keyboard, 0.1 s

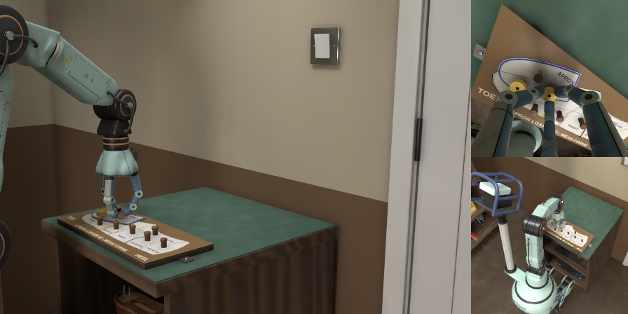R -275 375 1282, 0 100 0, 72 0 -70, 18, tips 0 -18 146, 15 8 145, -15 9 146. Base. Camera 414, 0 19 98, 100 0 0

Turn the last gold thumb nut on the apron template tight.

> e13 x15 index 1 0 1
